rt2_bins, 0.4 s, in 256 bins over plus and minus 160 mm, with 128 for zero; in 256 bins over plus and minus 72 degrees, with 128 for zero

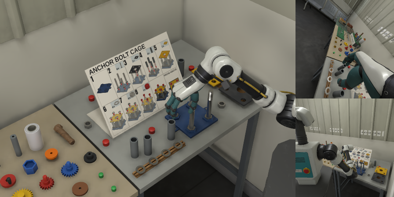R 464 -237 249, 11 8 -99, 73 67 13, 53, tips 15 13 124, 24 81 126, 6 81 126, -10 40 66, -21 39 59. Base. Camera 193 784 1237, 27 -70 -66, -94 -34 -2

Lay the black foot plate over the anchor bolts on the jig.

0 124 100 122 126 130 117 115 128 128 128 128 128 128 128 128 128 128 128 128 128 128 128 128 128 128
